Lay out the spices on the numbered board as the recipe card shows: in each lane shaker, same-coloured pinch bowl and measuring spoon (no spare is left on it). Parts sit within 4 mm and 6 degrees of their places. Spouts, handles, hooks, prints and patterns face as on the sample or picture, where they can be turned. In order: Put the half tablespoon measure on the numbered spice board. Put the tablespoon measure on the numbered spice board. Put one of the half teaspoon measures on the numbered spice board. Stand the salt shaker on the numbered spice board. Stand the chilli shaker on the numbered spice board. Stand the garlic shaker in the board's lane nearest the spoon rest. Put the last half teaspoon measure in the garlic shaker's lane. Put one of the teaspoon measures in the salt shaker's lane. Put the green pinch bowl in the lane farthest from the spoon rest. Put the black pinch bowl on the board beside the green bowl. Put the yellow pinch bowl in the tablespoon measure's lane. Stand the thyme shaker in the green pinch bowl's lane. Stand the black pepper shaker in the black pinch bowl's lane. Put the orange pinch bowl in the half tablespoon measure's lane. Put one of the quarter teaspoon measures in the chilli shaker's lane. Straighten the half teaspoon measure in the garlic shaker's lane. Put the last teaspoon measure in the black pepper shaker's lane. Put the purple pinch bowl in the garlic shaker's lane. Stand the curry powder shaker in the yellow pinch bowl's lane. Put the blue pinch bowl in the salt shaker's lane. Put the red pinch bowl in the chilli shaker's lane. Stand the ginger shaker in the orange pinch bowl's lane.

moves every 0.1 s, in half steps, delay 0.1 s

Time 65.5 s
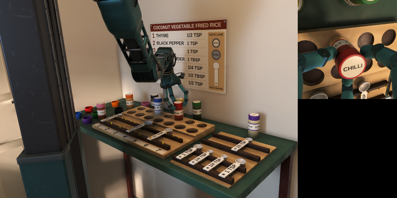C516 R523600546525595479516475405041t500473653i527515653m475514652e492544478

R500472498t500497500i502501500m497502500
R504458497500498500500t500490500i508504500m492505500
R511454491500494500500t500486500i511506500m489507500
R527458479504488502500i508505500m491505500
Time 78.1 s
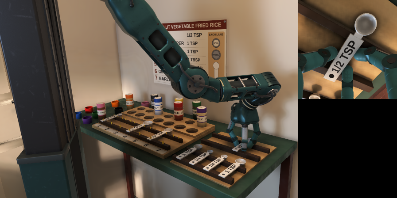C516 R574617469500600500568500426027t500474653i517510652m483510652e523548439

Rt500504500
Rt500503498
Rt500502497
Rt500501495i499499500m500500499
R500498500t500501495m501500498
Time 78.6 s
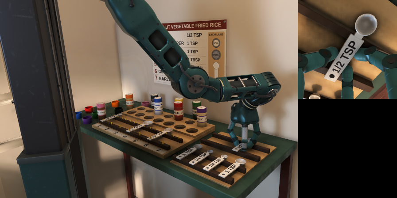C516 R574617469500600500568500426027t500475652i517510653m483510653e523548439

R498484500
R492472503
R475468509500504498500
R454470516500506498500
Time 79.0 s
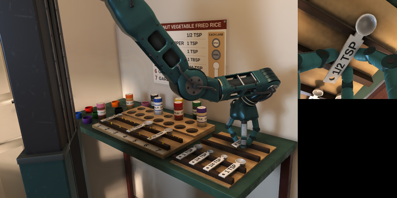C516 R572613469501600500567500426027t500475648i517510653m483510652e521549439

R424476524501506496500
R401484532501504496500
R387488532
R385488529
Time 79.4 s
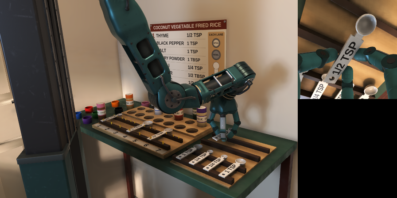C516 R555609475503600500565498424027t500475648i517510653m483510652e506557438

R386488527
R384488525499498504500
R386490523499496506500
R394494523501494504500
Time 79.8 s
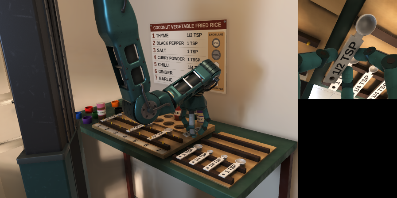C516 R529606481502600500565498424027t500475648i517510653m483510652e487563433

R413506519501496504500
R434516514499496504500
R462522509
R483526504
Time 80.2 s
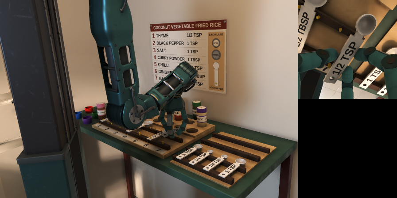C516 R511608485501600499568499427027t500475648i517510653m483510652e477564428

R496516501
hold
R500500500
hold
R500500500498500498500
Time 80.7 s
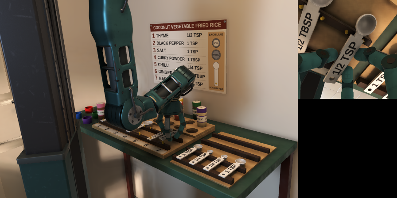C516 R510610485500600500568500427027t500475648i517510653m483510652e476564427

R498502502492500487500
R496502503483500474500
R496502503482500471500
R498500504485500476500
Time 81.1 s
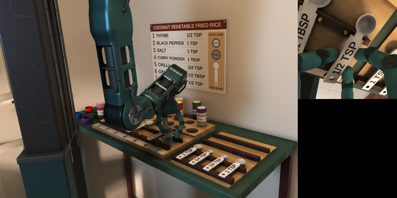C516 R510611485513599491567485427027t500475648i517510653m483510652e475564426

R500500502492500487500
hold
hold
hold
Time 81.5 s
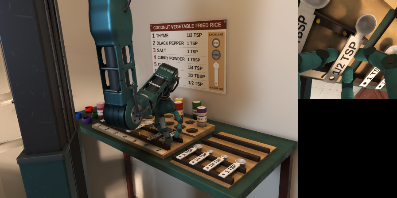C516 R510611486521597486565475428027t500475648i517510653m483510652e475564426

R498508500498498498500
R498516498
R498518498
R500516500500500500500
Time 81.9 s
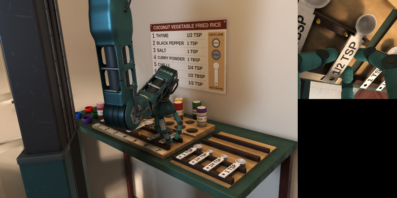C516 R510613485522596485566474429027t500475648i517510653m483510652e475564426

hold
hold
hold
R500500500
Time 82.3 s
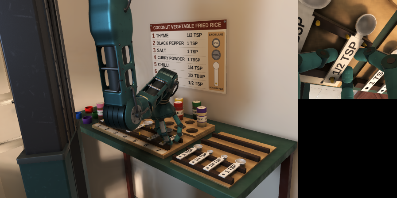C516 R510615485522596485566474429027t500475648i517510653m483510652e475564426

Rt500498500i500500499m500500501
Rt500496500m500500502
Rt500495500
Rt500498500
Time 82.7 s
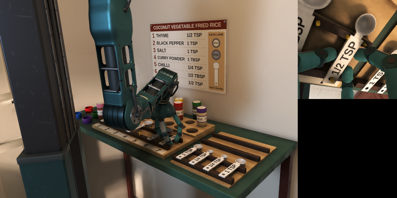C516 R510615485522596485566474429029t500472648i517510652m483510653e475564425

Rt500500501m500500499
Rt500498502
Rt500496503i500500501m500500499
hold
Rt500495503
Rt500493503
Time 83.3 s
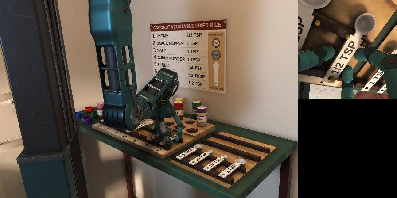C516 R510615485522596485566474429030t500469651i517510653m483510652e475564425

Rt500491503
Rt500490503
Rt500489503
Rt500488502
Rt500488501
hold
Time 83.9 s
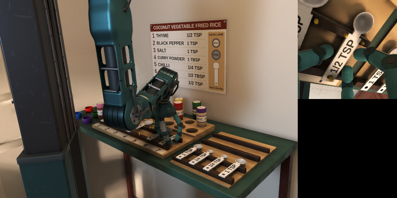C516 R510614485522596486566474429032t500467652i517510653m483510652e475564426

Rt500492500
Rt500495500
R502506498t500499501
R505500495t500503501
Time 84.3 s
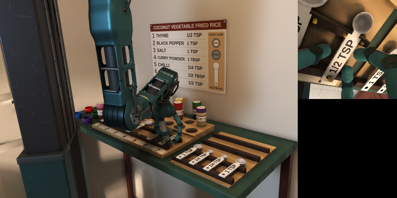C516 R510614485522597486566475429034t500464651i517510653m483510652e475564426

R505486493t500506502
R509472489500506500500t500509501
R519464476504514501500t500502500
R534466458508524501500
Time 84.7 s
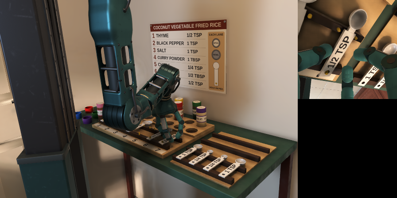C516 R512610484521597486564475427033t500466654i517510653m483510652e475564425

R549474436512536504500t500498499
R561484421514546504500t500497500
R568494410516554504500
R573498405515558506500
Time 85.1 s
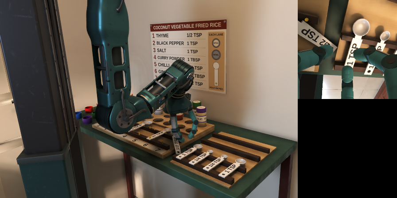C516 R523605469515598490540485410032t500466652i517510653m483510652e470564422

R575502403513560508500t500499500
R575504405511558507500
R570508410509554507500
R563512419507548507500
